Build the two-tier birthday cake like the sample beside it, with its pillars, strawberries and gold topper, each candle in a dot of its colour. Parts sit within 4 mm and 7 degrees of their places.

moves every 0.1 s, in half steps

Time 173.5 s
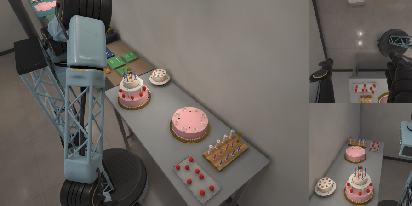C544 R449693304500600500449500586152t500408676i530590678m500590678r470590678e457540384

hold
Ri500503499r500503499
Ri500513494r500513494
Ri500520490r500520490
Ri500527483r500527483
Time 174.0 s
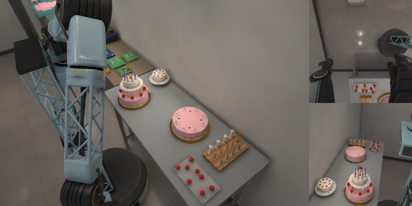C544 R449693304500600500449500586152t500408676i530606671m500590678r470606671e457540384

Ri500521485r500521485
Ri500514489r500514489
Ri500507494r500507494
hold
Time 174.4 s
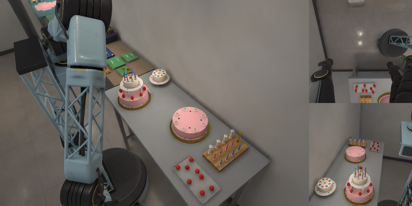C544 R449693304500600500449500586152t500407676i530624657m500590678r470624657e457540384

hold
R507500508500502500500t500504500m500497500
R517500521500504500500t500507500m500493500
R538500542502506501500t500510500m500490500
R558498566502510501500t500510499m500490499
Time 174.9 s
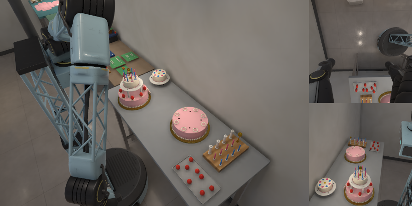C544 R453693308500600500451500587145t500414676i530625657m500583679r470625657e460539387

R574498581502514501500t500509499m500490499
R577500586502514501500t500508500m500490500e550484562
R579500587502514501500t500507500m500490500e548484563
R579500587503514502500t500506500m500489500e546486564
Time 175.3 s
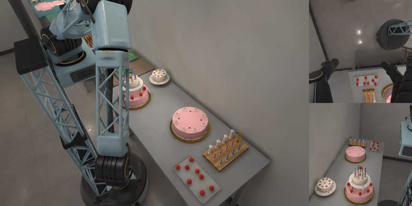C544 R468693325499600501460499592122t500425676i530625657m500570678r470625657e470536399

R579500590504514501500t500507500m500489500e548492568
R579500590504514501500t500507500m500489500e545494569
R579498587503514500500t500508499m500489500e543494572
R579498587502514501500t500509500m500489500e541496570
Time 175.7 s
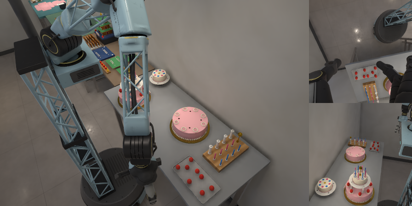C544 R484693343499600503470497595100t500433676i530625657m500556678r470625657e479534413

R579500587503514500500t500509500m500489500
R581500588503514500500t500509500m500489500
R579500587504516501500t500509500m500488500
R578500589504514501500t500509500m500488500e533504571
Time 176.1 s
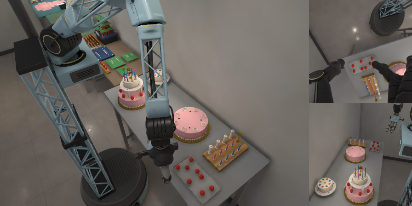C544 R500693360499600505480495598077t500442676i530625657m500543678r470625657e487534428

R579500587503514500500t500509500m500489500e527502569
R577500586503514500500t500510500m500495500e524502570
R577500586503514500500t500511500m500496500e526506571
R578500589503514500500t500511500e523508568
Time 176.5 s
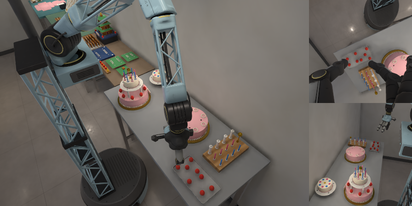C544 R516693378499600507490493599057t500453676i530625657m500533678r470625657e492535443

R572500579503514500500t500512500m500498500e519508563
R559500567502512501500t500501500m500498500e515508552
R541500548t500507498i500497503m500487497r500497503e510506536
R527500531501504498500t500502500i500501500m500499500r500501500e505502519
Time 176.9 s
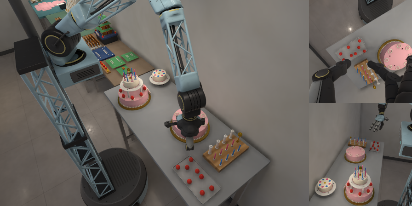C544 R528693392499600508498492600044t500461676i530624657m500528677r470624657e496536454

R515500514t500505500m500503501
Ri500501499r500501499
Rt500503500
Rm500501500
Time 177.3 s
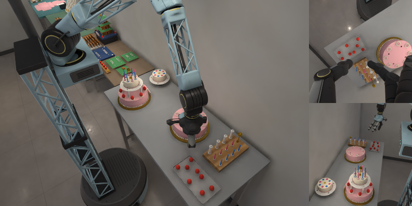C544 R530693393500600508499492600042t500466676i530623658m500531678r470623658e496537455

Ri500502498r500502498
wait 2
R500510500500498500500
R500522500499496502500
R502544501497492500500
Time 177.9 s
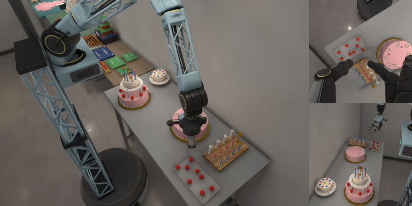C544 R530695393500600508498492600041t500466676i530623659m500531678r470623659e497538455

R503558502496490499500
R502560501496490499500
R500548500496492499500
R500532500496494499500
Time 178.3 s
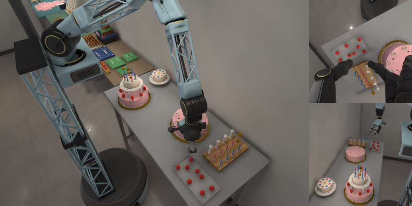C544 R531706393499600505491495599041t500466676i530623659m500531678r470623659e500545454

R500518500
R500508500
hold
hold
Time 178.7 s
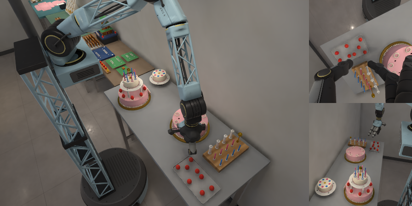C544 R531709393500600504490496599041t500466676i530623659m500531678r470623659e501547453

hold
hold
R500506500e498504493
R500518500e498516493
R500532500e498530496
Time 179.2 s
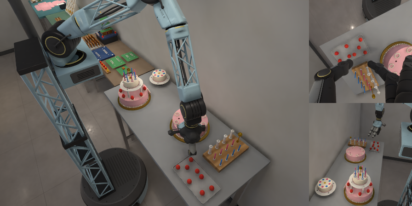C544 R531711393500600504490496599041t500466676i530623659m500531678r470623659e501548452

R499542502e500542500
R499552502e502552497
R500554500e502552497
R500548500e501548498
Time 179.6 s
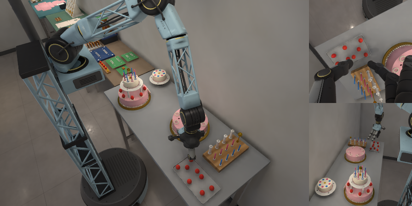C544 R531722393500600504490496599041t500466676i530623659m500531678r470623659e501558452

R500542500e500544500
R499542502e500544500
R500544500e500546500
R500546500e500546500
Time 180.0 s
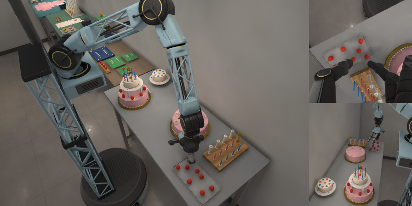C544 R531731393500600504490496599041t500466676i530623659m500531678r470623659e501567452

R500544500e500546500
R500542500e500544500
R500542500e500544500
R500544500e500544500
